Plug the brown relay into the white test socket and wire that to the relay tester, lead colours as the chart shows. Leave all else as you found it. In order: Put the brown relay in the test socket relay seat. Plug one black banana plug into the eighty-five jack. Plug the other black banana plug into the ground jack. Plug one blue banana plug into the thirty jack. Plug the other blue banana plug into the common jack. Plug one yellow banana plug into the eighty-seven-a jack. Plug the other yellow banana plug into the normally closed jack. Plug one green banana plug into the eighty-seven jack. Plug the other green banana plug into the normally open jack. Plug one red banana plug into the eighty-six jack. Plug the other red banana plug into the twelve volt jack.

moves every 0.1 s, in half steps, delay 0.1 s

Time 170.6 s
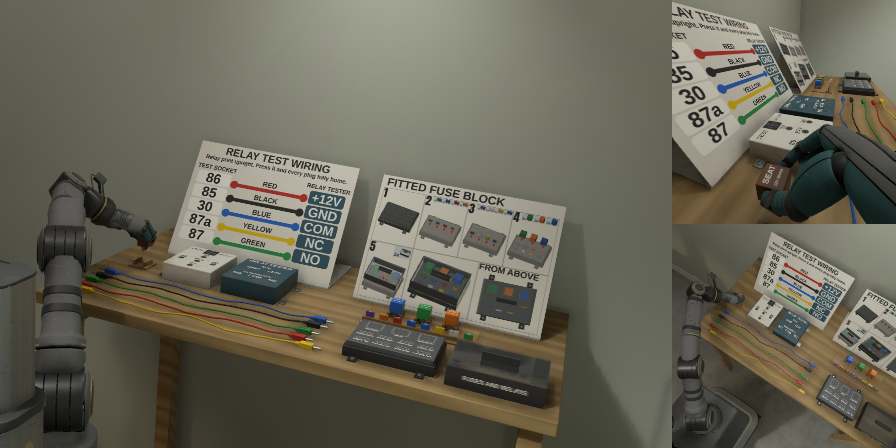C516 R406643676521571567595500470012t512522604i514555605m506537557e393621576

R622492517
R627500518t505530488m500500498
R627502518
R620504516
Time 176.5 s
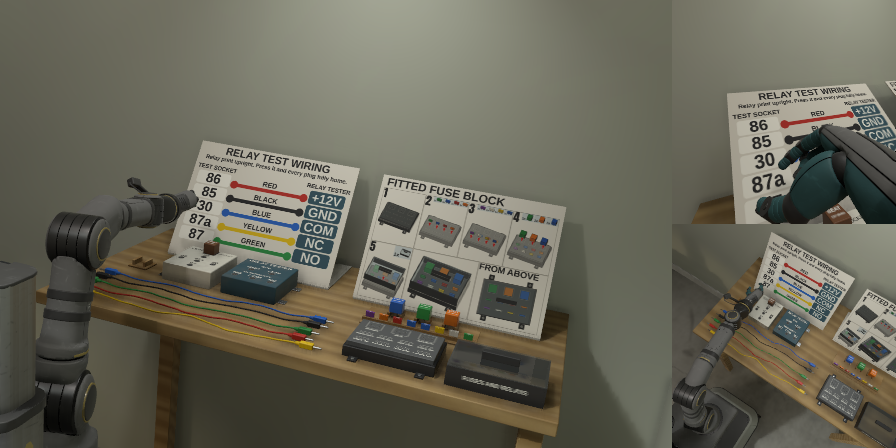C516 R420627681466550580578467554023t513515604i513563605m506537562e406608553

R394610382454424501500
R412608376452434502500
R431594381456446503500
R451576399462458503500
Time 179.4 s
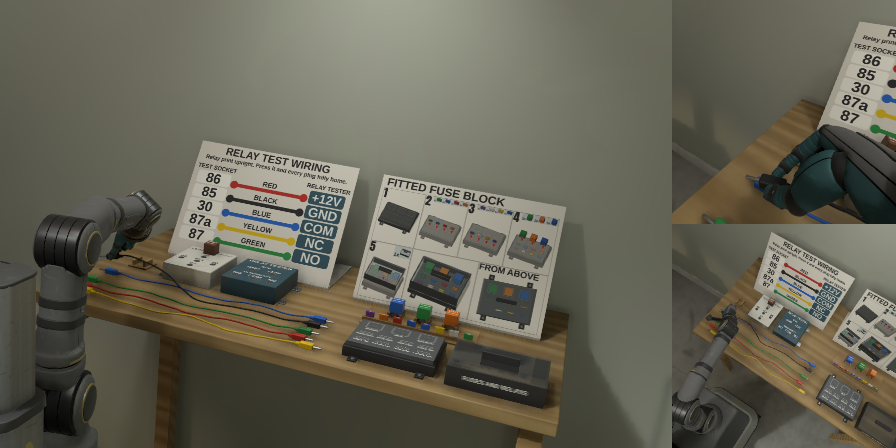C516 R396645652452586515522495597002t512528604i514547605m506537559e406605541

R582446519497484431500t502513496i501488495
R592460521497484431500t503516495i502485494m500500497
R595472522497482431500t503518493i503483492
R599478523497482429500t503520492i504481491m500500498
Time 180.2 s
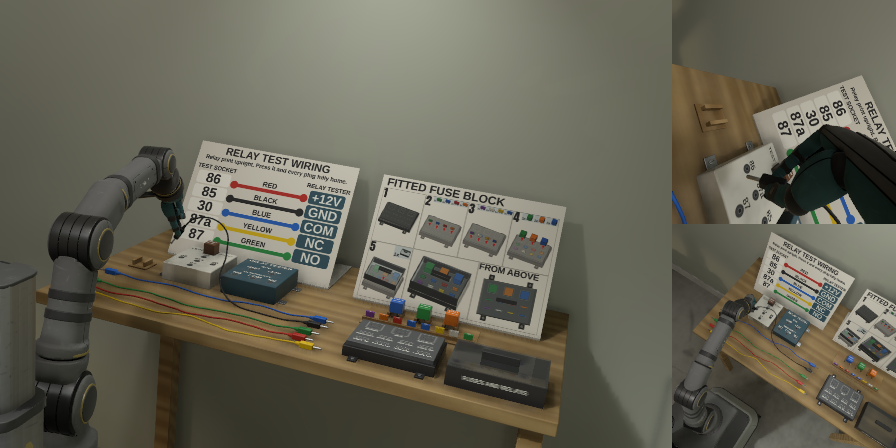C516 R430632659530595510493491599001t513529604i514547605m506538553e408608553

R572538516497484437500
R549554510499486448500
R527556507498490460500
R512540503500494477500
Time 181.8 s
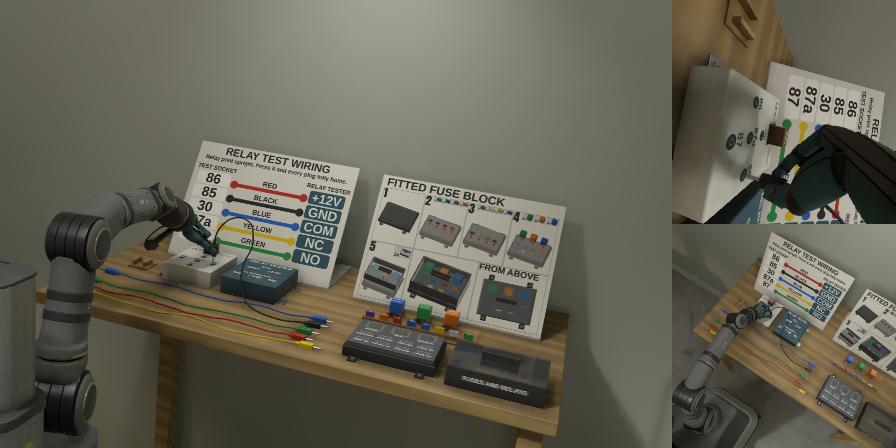C516 R446642663570568520479493598002t513528604i514547605m506538552e407607551

R502510500
R500506500
hold
hold
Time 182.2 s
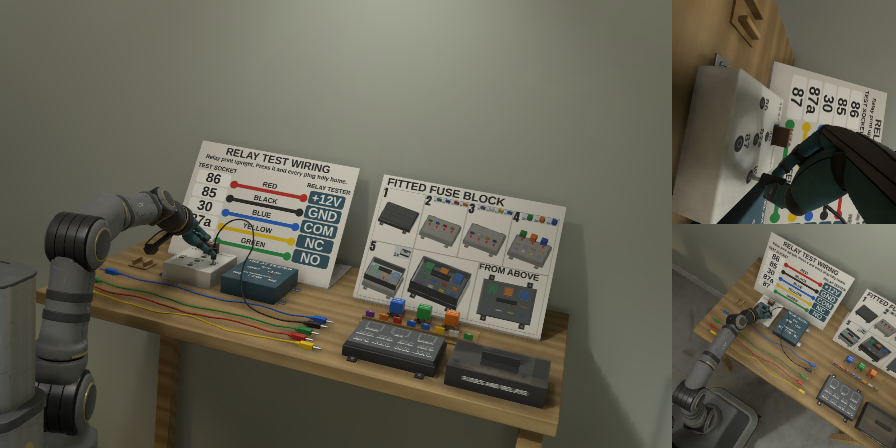C516 R446644663571568520479493598002t513528604i514547605m506538552e407607551

hold
R502510500t503512496i501487495
R502516500t504515495i502485494m500500501
R502520500t504518493i503483492
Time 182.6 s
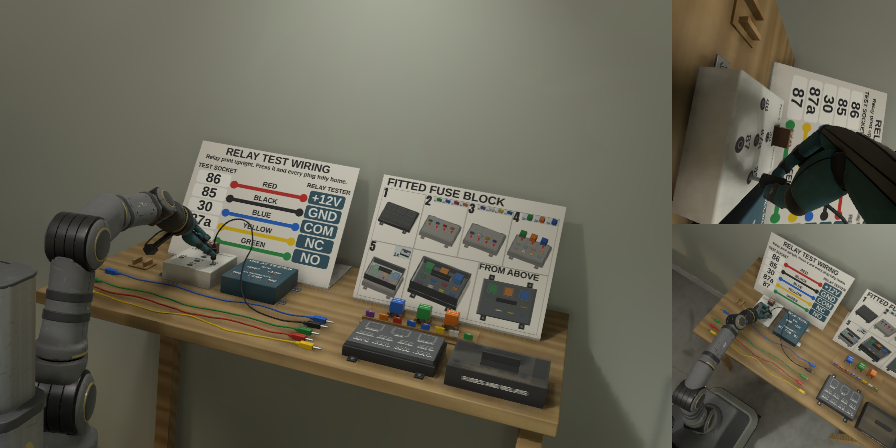C516 R446644663571568520479493598002t513528604i514547605m506538552e407607551

R502518500t504520492i504480491
R502516500t504522491i504478489
R504516501t505525489i505476487
R504516501t506524489
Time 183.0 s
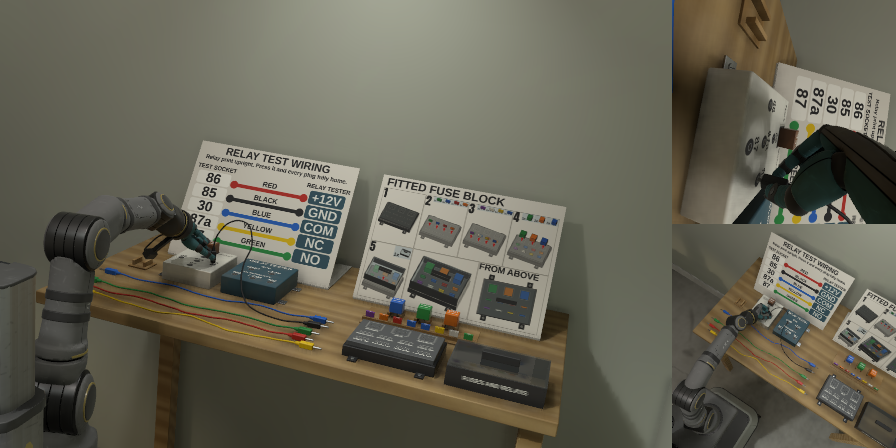C516 R446646662571568520479493597001t512529604i513547605m506538553e407607551

R504516501
R504516501
R504514501
R504514501
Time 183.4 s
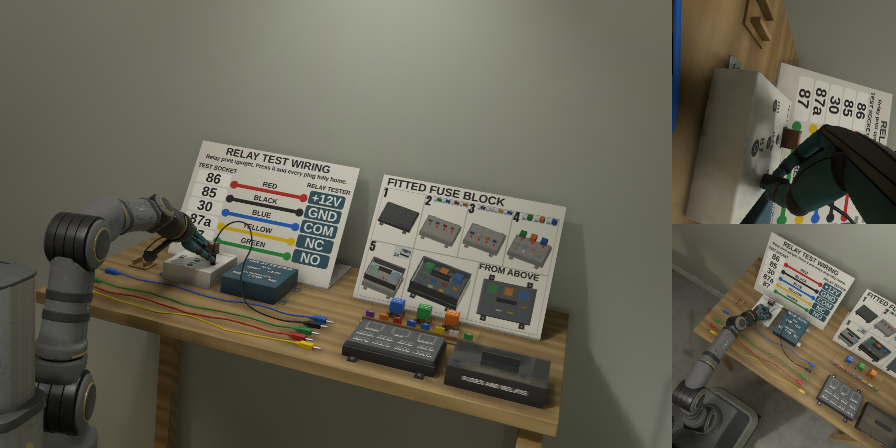C516 R446647662571568520479493597001t512529604i513547605m506538553e407607551

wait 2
R503510503t506518493i504481491
R503508503t502506498i501493498
R503506503t500499500i500501500
R502502500t500499500
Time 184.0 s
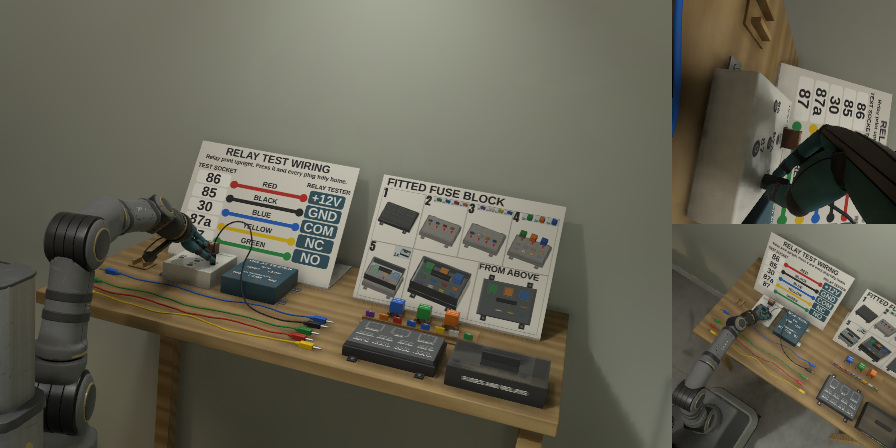C516 R446647662571568520479492597001t511529604i513548605m506538553e407607551

R486484497t501499500i500502500
R471462491t501498500i500502500
R464428478500506500500t501495500i500506500m500500501
R474404464498510500500t501493501i499508500m500500502
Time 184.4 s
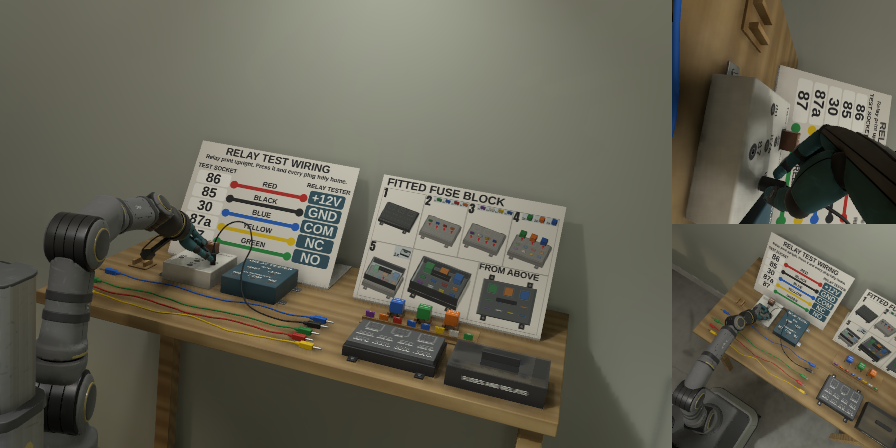C516 R444645662571568520479493598005t511526604i513550605m506538553e406607550

R506392446498518500500t501495501m500499503
R542400434496522501500m500499506
R582436428496524501500m499499504
R609472427496524501500
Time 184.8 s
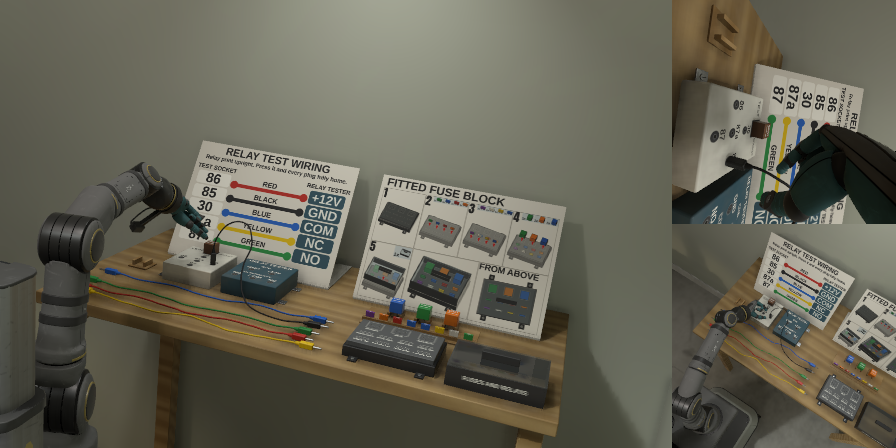C516 R443628654572568513488494599014t512520605i513558605m506537557e406606544

R626498425498522500500m500500502
R632508426498522500500m500500502
R634510427498522500500
R632514428496522501500m500500502
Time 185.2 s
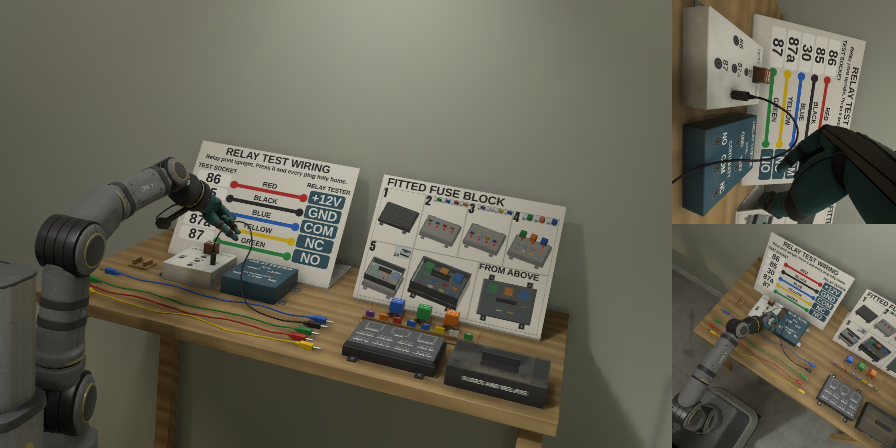C516 R463625640573568502501496600015t512520605i512558605m505537560e407605539

R627524429496522499500
R623538432496522499500
R608562439496522499500m500500501
R592582445498520500500
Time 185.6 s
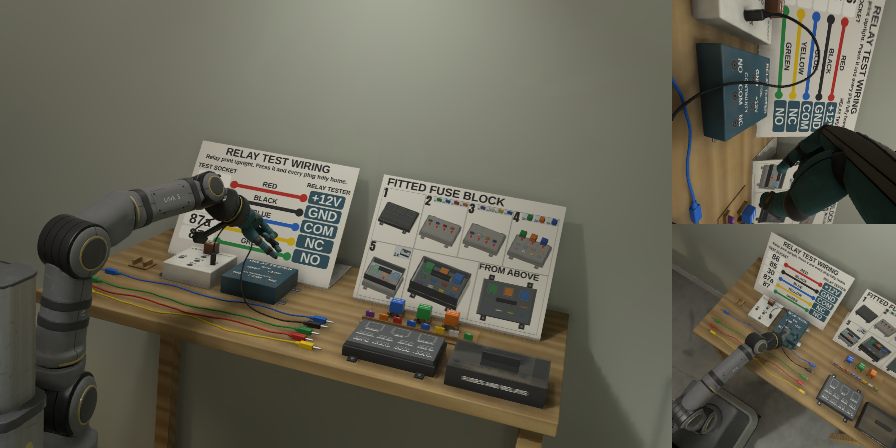C516 R486629628573568491514498599015t512520605i512558605m505537562e409605540

R573598455498520500500
R561602462498518500500
R544590472498514500500
R533570477498510500500
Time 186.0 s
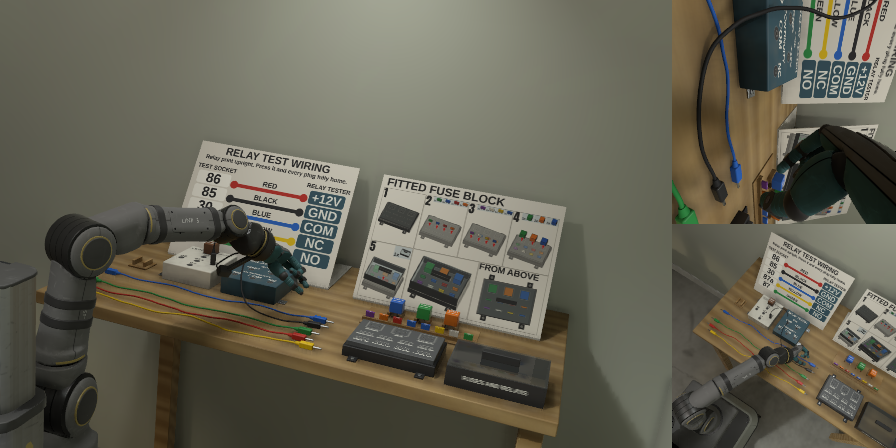C516 R500645619571568482526499597015t512520605i512558605m505536562e411606542

R518540488
hold
R502504499
hold
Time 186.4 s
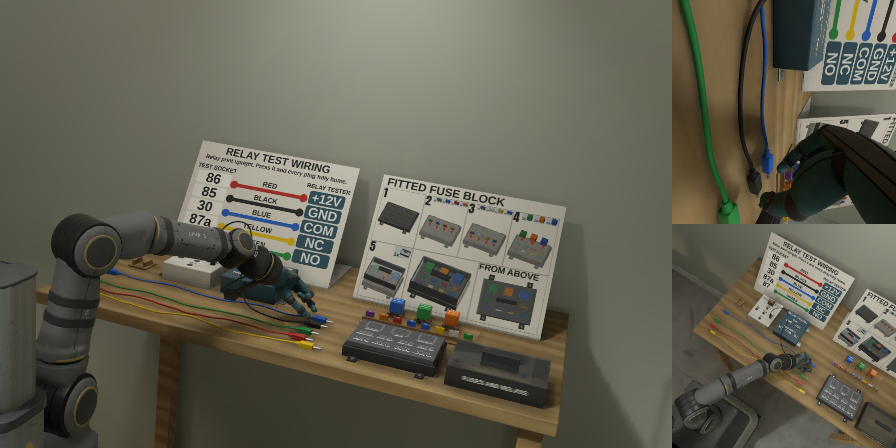C516 R504654616570568478530500595015t512520605i512558605m505536562e412606545

hold
R507508496500492502500t500504500i500496500
R514514493500484502500t500506500i500494500
R517524492500482500500
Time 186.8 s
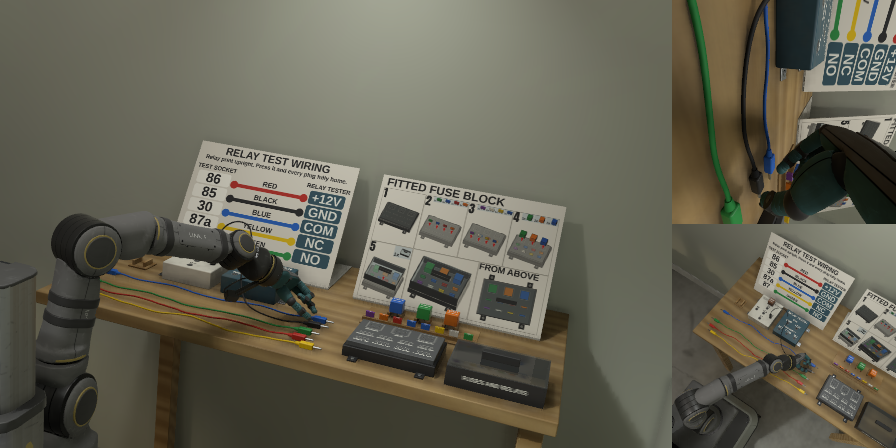C516 R504654615570568479529500596014t512521605i512558606m505536562e412606545

R514526495500486500500t501505500i501494500
R507522498t501505500i501494500
Rt500505500i501494500
Ri500496500
